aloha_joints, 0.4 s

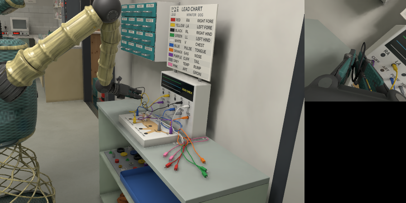R joints 134 19 29 132 15 67 120, 742 -85 896, 94 8 -33, 20 -91 36, 11. Torso joints 495. Base. Camera 55 -1498 1328, 47 84 -29, 88 -48 4
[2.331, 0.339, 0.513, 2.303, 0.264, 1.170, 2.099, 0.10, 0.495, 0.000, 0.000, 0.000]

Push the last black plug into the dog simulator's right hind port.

[2.511, 0.416, 0.350, 2.350, 0.012, 0.856, 1.885, 0.00, 0.494, 0.000, 0.000, 0.000]
